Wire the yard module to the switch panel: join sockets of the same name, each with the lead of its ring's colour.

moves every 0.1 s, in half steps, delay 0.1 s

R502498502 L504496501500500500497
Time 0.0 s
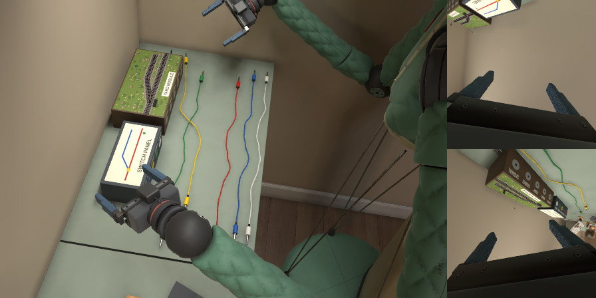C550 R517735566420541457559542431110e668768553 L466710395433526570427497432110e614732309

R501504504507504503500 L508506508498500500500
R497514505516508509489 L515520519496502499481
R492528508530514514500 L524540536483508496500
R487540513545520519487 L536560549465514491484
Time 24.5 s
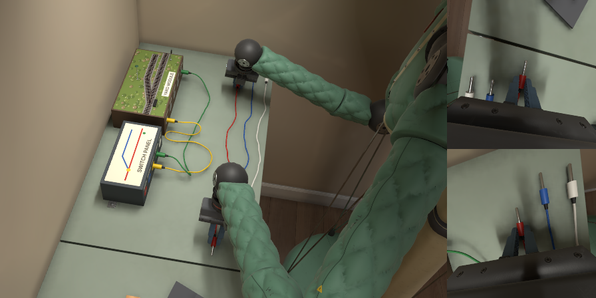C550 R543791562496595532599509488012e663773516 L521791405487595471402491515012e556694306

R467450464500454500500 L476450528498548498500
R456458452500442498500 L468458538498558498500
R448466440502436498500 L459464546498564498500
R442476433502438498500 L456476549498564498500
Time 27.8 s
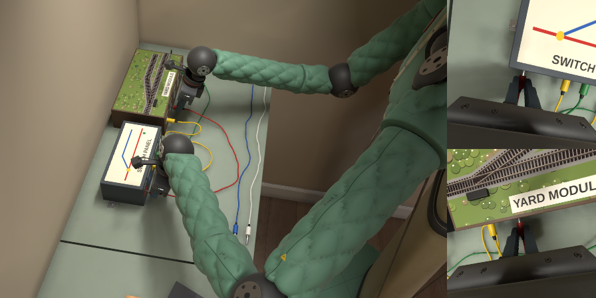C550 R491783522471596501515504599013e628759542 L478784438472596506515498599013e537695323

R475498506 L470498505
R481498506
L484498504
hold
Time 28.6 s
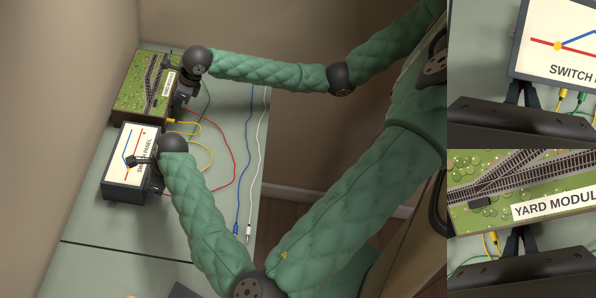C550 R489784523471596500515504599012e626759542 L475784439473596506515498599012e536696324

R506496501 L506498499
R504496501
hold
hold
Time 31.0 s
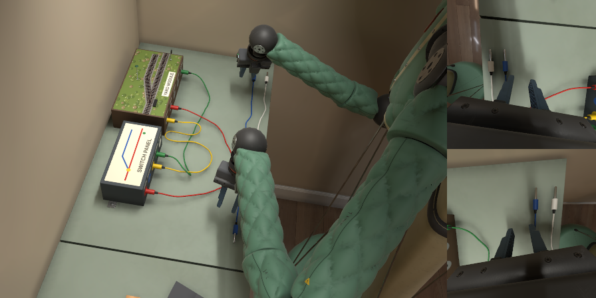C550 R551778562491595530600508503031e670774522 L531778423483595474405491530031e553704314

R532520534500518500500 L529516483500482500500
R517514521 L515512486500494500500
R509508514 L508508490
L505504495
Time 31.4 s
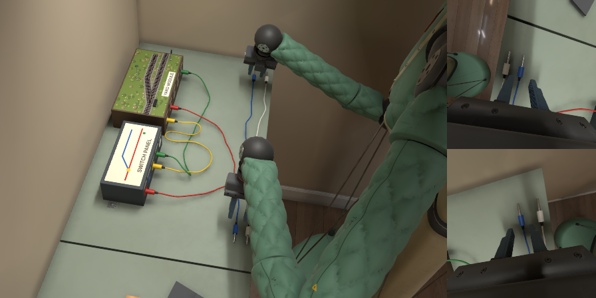C550 R559783570496595531599508486031e674774520 L538783418488595471401491514031e557705312

R503500503
hold
hold
hold
R500510502 L499510496
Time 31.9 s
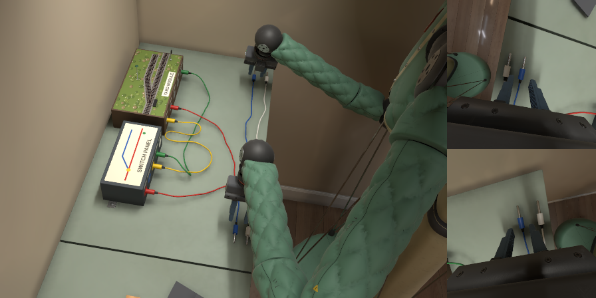C550 R559783571496595531599508487031e675774520 L538783417488595471401491514031e557705311

R499524506 L498522492
R500532508 L498530490
R502532510 L498530490500500502500
R502524510 L499522494
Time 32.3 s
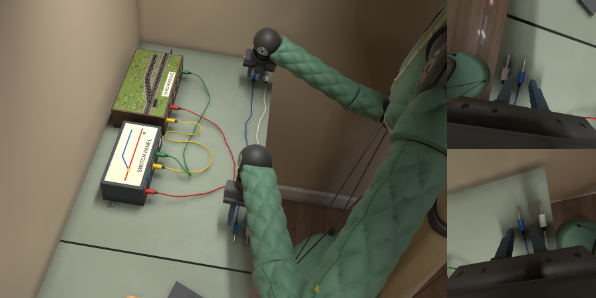C550 R558789572496595531599508487031e676774520 L537789416488595471401491514031e559705311

R502514508e498500509 L501514496
R503506503
hold
R502500502500502502469 L502500500500500500469
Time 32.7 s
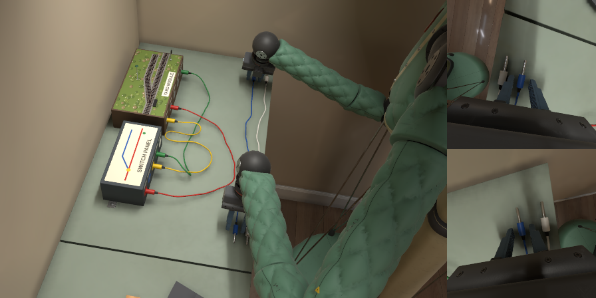C550 R558792573496595531599508487031e676774521 L536792415487595471401491514031e559705311

hold
R502500502500500500500
hold
hold
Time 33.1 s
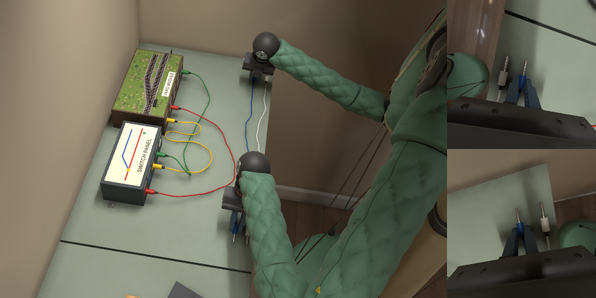C550 R558792573496595531599509486013e676774521 L537792415487595471401491514012e559705311

hold
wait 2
R498482498500498500500 L499480504500504500500
R490462494500492500500 L492460508500510500500e494492499
R475450487502472500500 L478450519500528500500
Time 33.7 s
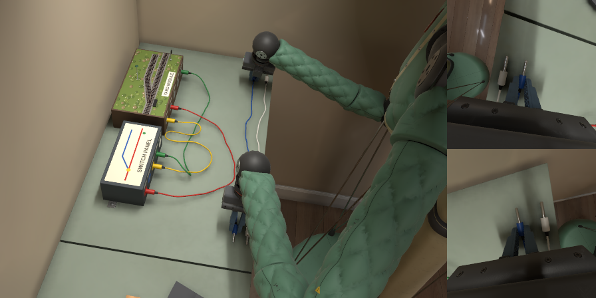C550 R558790573496595531599508488012e675774521 L536789415487595472402491516012e558704311

R459450481502452498500 L463450529498546500500
R443458476501442496500e468490567 L449456538498558500500
R432468470501438496500e460488568 L441466546498564498500
R427478465502438498500e454486562 L436476551498564498500
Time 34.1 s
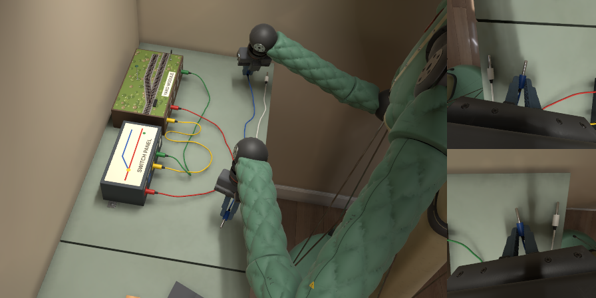C550 R549781569488595530598506518012e671773531 L528781421479595476411492545012e553702312

R419484461502436498500 L432484554498564500500
R417492461502434498500 L428492555500566500500
R419498461502436498500 L430498555500566498500
R424504464502438498500 L435502549498564498500
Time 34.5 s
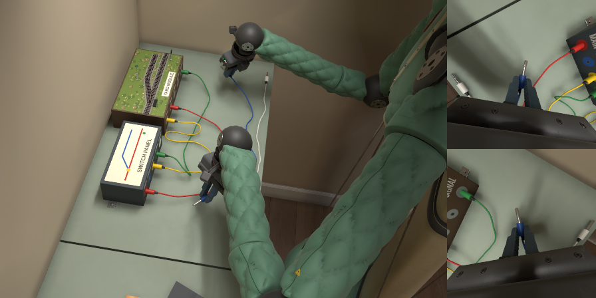C550 R531778561478595524578502562012e662770544 L512778433471595487443493582012e546700318

R427508467502436498500 L439506549498564500500
R435512474502438498500 L444510543500562500500
R446512479502444498500 L453512535500556500500
R453512484500452498500 L459510528500548500500
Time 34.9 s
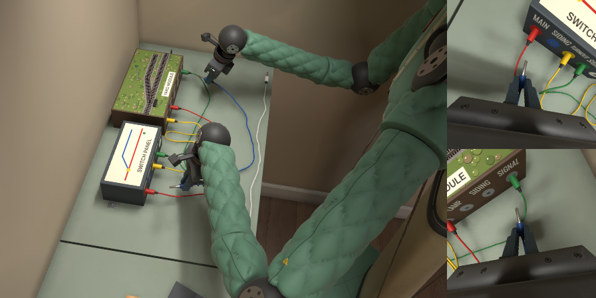C550 R513781553472595513536498593012e649763557 L497781444469595502493495600012e539699323

R460510488500466500500 L464508520500536500500
R468506495500482500500 L471506515500520500500
R477504499500494500500 L479502509500506500500
R486500501 L491502504
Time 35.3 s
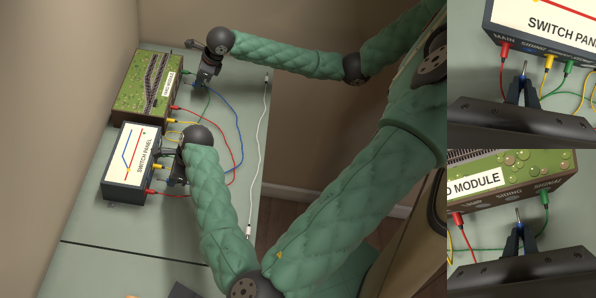C550 R504783551471595507516498599012e643760559 L489783448471595509515495599012e537698325

R494498501 L495498503
hold
hold
hold
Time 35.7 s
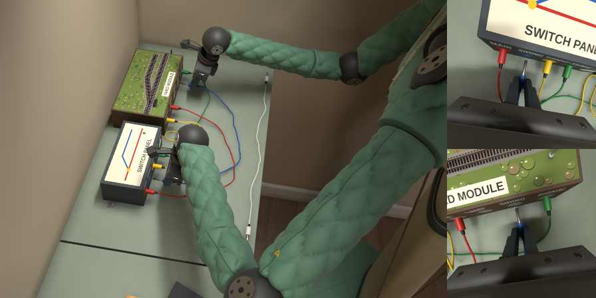C550 R503784551470595507516498599012e642760559 L487783448471595509515495599012e536699326

R498496500 L496498501
R494496499 L488500501
R492496502 L486498503
R493498504 L490496502
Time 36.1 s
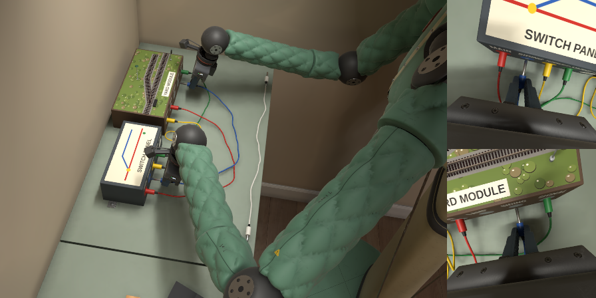C550 R502783551471595507516498599012e641760559 L485784448471595509515495599012e536699326

R491496504 L492496502
R490496502 L490496502
R486496503 L484496504
R482496504 L480496504
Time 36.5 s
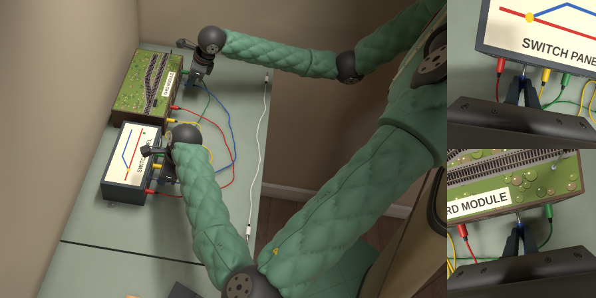C550 R499783552471595507516498599012e639759559 L482784449471595509515495599012e535699327

R479496505 L478496503
R477496505 L476496503
R475496506 L474496504
R473496506 L472498504
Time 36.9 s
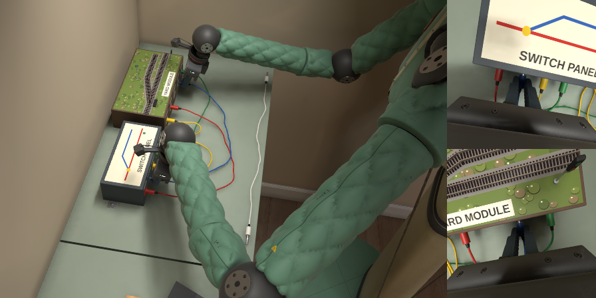C550 R495783552472596507515498599012e635758558 L478784450472595509515495599012e534699329

R479498505 L479498505
R484496504
L480498504
R484496504
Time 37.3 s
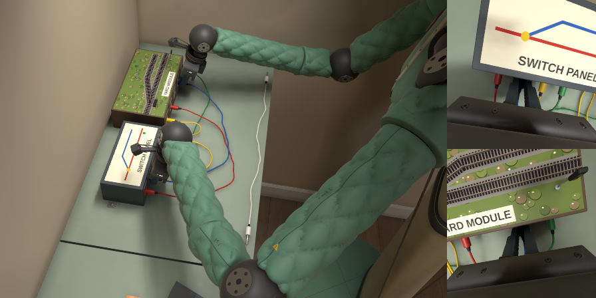C550 R494783552472596507516498599012e632756558 L477784450472596509515495599012e533700331

hold
hold
R498496500 L498498500
R510496500 L512498499
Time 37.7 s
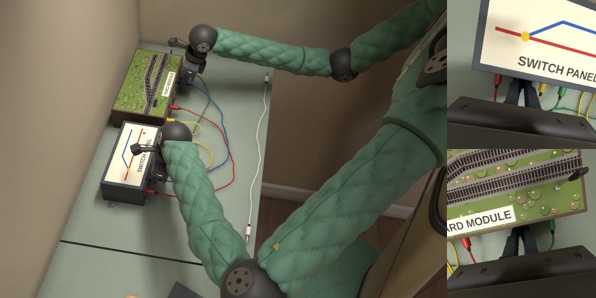C550 R494783552473596507516498599012e631756558 L477784450473596509515496599012e533700331

hold
R506496501 L508496498
L506496499
hold
